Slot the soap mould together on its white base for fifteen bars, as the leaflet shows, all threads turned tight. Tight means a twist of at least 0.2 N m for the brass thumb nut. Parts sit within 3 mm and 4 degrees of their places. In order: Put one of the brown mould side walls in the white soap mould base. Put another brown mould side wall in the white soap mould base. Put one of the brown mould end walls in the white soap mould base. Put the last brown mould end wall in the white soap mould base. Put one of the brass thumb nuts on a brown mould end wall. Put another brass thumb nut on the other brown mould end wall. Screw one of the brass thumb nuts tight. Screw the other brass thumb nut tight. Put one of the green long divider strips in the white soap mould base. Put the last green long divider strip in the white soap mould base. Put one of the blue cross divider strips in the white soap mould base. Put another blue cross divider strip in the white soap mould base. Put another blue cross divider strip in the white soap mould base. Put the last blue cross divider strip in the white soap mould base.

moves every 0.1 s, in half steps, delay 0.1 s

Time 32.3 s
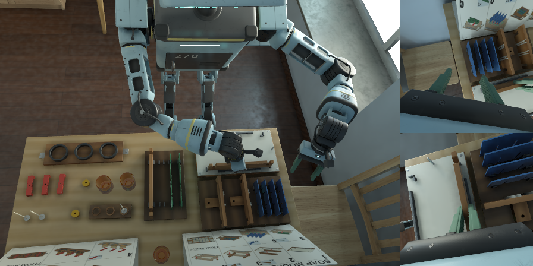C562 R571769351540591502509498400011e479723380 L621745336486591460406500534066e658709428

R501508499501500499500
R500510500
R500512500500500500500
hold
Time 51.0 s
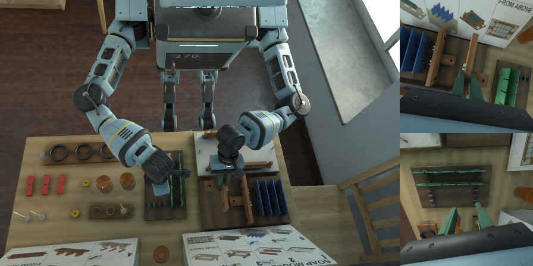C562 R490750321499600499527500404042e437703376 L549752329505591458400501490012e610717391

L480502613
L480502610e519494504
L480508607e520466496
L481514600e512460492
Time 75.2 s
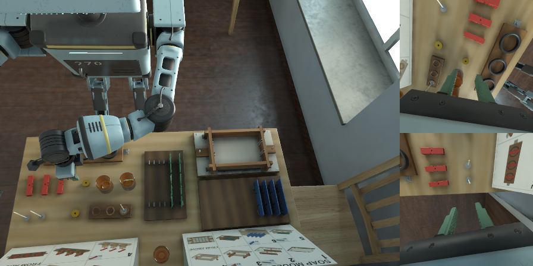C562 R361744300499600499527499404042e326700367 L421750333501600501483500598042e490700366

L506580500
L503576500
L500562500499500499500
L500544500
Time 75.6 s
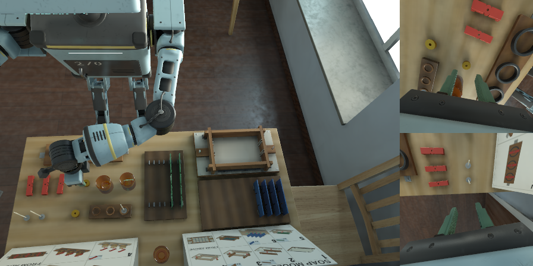C562 R361745300499600499527499404042e326700367 L422766333501600501482500598042e491708367

L500524500
hold
hold
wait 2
L499514499
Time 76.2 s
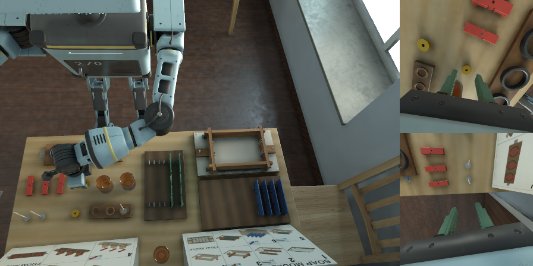C562 R361744300499600499527499404042e326700367 L422772333502600500482500598042e490711368

L496530499500498500500
L497538500
L500538500
L501530499
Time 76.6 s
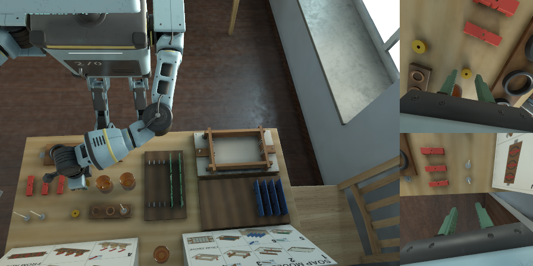C562 R361745300499600499527499404042e326700367 L422778333502600500481500598042e489714369

L500518500
hold
L500502500
L500500500500500500460
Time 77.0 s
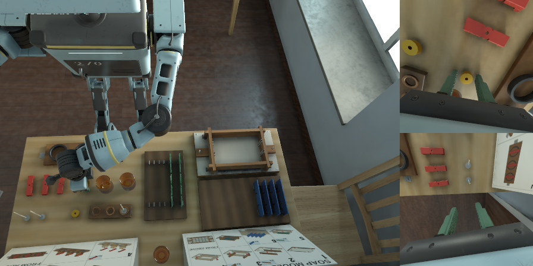C562 R361744300499600499527499404042e326700367 L422782332502600500481500598042e488716369

L500500500500500500460
L500500500500500500460
L500500500500500500472
hold
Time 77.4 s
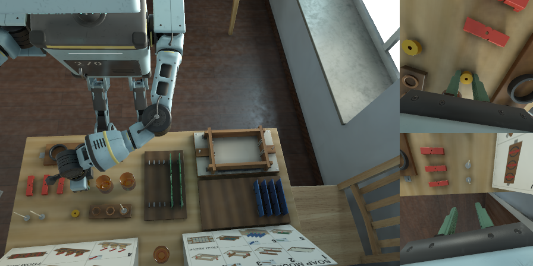C562 R361744300499600499527499404042e326700367 L422782332502600500481500598026e488716369

hold
L500480500
L500456500
L500428500
L501408501
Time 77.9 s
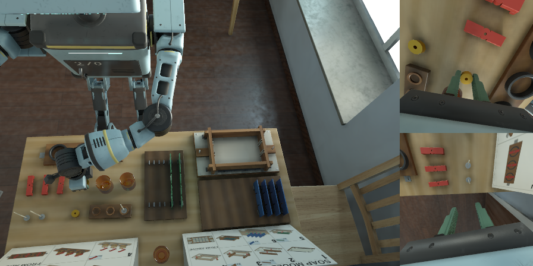C562 R361745300499600499527499404042e326700367 L422778332502600500481500598026e489714369

L501396501
L504398501500498500500
L517416505500486500500
R504500501 L534440510501474501500
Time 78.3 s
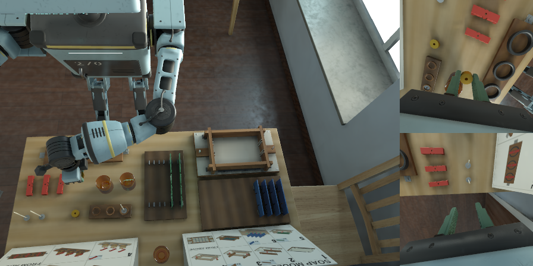C562 R361744300499600499527499404042e326700367 L422756333501600500480501598026e491703367

R526502502 L550462514501466501500
R552504502 L560476515501464499500
R581506504 L561488516501464499500
R598508506 L561494516500462500500
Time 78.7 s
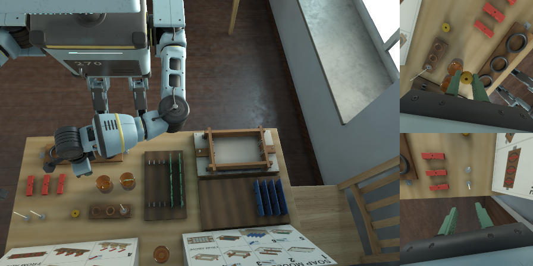C562 R367745300499600499527499404042e328700366 L432747335501600500458500591026e502699366

R608508507 L563498517500462500500
R609508509 L563500517500464500500
R611510507 L563500517500464500500
R609518506 L563500517501462501500
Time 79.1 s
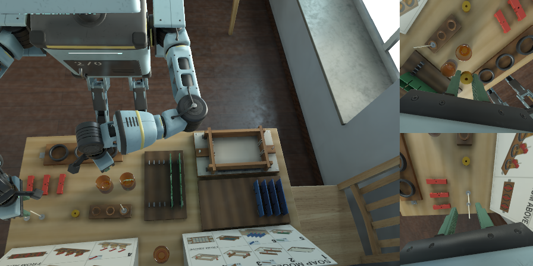C562 R390747301498600499527499404042e341702360 L446746339501600500434501575026e516700369

R602536507501498499500 L563500517501462501500
R589556507 L563500517501464499500
R561578505 L563500517501464499500
R534590502 L563500517500464500500
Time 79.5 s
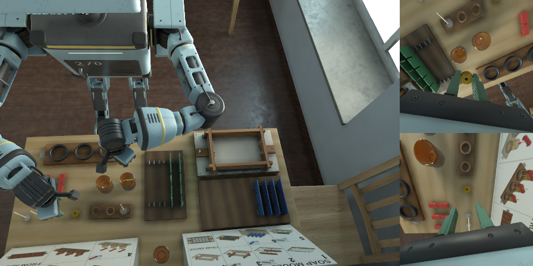C562 R412754302499600500528500404042e358705356 L460746343501600500416500554026e529701374

R513582501 L563500517500464500500
R503558500 L563498517500464500500
R499530499 L563500517500464500500
R499510499 L563500517501464499500
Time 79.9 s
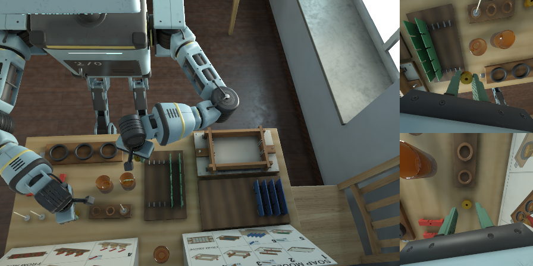C562 R416771302499600499528500404042e363713357 L474746347500600500404500528026e542702381

L563500517501462499500
L561500516500464500500
L557500515500470500500
L547500514500476500500
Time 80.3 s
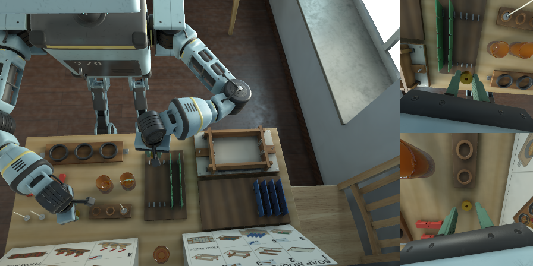C562 R416772302499600499528499404042e363713357 L487746350500600500400500501026e553702390

L527500509500486500500
hold
L500500497501500499500
L499500499
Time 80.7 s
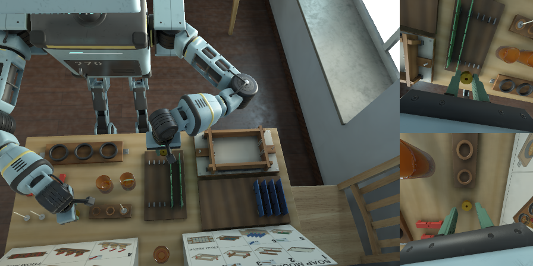C562 R416772302499600499528499404042e363713357 L494746352500600500401500489026e558702395

R499502501
R494512500501502501500
R490524499
R493534499
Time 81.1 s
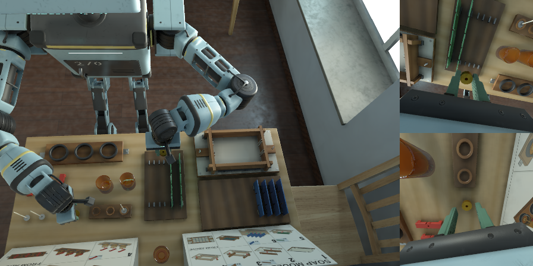C562 R415773302498600499527500404042e363714357 L494746352501600501401501489026e557702394

R497540500
R500532500
R500520500
hold
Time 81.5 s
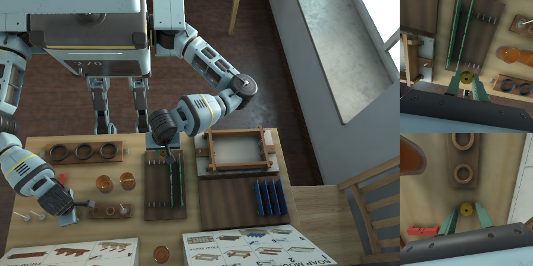C562 R414781302498600500527500404042e363717358 L494746352501600501401501489026e557702394

hold
R500500500500500500460
R500500500500500500460
R500500500500500500465
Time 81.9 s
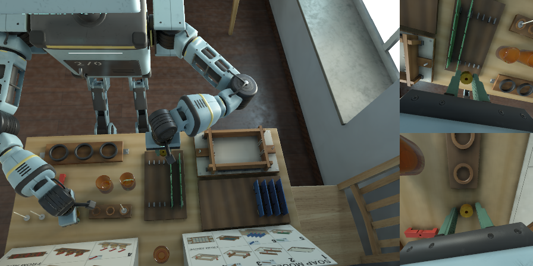C562 R414782302498600500527500404035e364717358 L494746352501600501401501489026e557702394

hold
hold
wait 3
R500480500
R500456500
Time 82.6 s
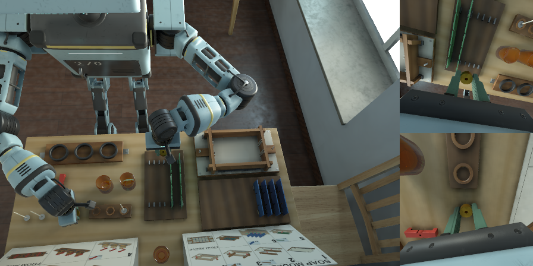C562 R414782302498600500527500404026e364718358 L494746352501600501401501489026e557702394

R500426500
R500408500
R499396499
R497398506500498500500
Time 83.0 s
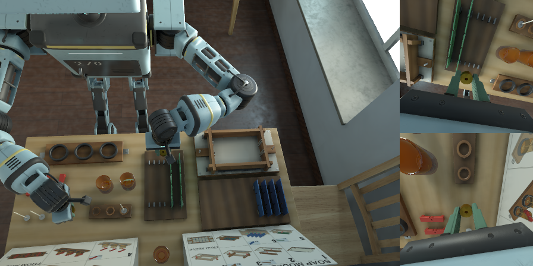C562 R414765302498600499527500404026e361711357 L494746352501600501401501489026e557702394

R498414526500484500500
R496438548500472500500
R497462565500466500500
R496478575501464501500
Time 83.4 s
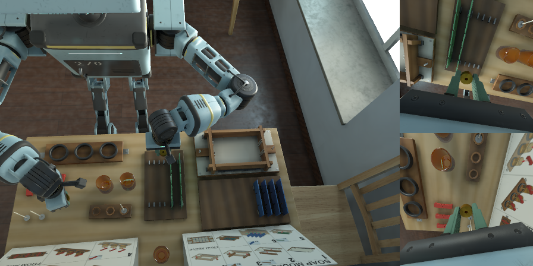C562 R414748309499600499540499408026e356703356 L494746352501600501401501489026e557702394

R496490578501462501500
R497496579500462500500
R497500582500462500500
R497502582501462501500
